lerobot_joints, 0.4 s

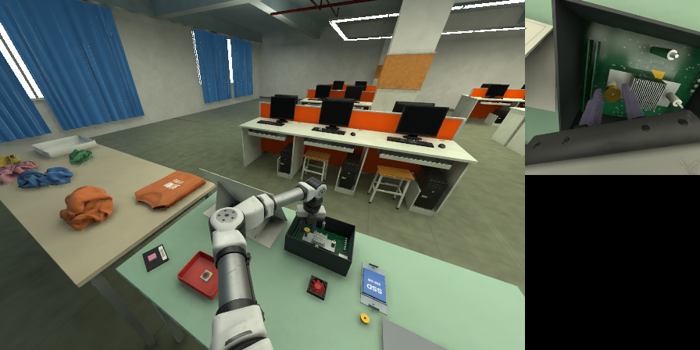R joints -31 87 92 80 93 87 -55, 827 -92 72, 0 0 -100, 11 -99 0, 31. Torso joints 655. Base. Camera 259 15 670, 85 14 -51, 16 -99 0
{"j1.pos": -31.3, "j2.pos": 87.0, "j3.pos": 92.4, "j4.pos": 80.4, "j5.pos": 92.5, "j6.pos": 87.1, "j7.pos": -55.2, "grip.pos": 28, "t1.pos": 654.6, "forward.pos": 0.0, "left.pos": 0.0, "turn_left.pos": 0.0}

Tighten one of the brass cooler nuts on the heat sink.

{"j1.pos": -31.5, "j2.pos": 85.5, "j3.pos": 90.9, "j4.pos": 80.6, "j5.pos": 94.2, "j6.pos": 88.3, "j7.pos": -112.5, "grip.pos": 28, "t1.pos": 655.9, "forward.pos": -0.1, "left.pos": 0.0, "turn_left.pos": 0.0}
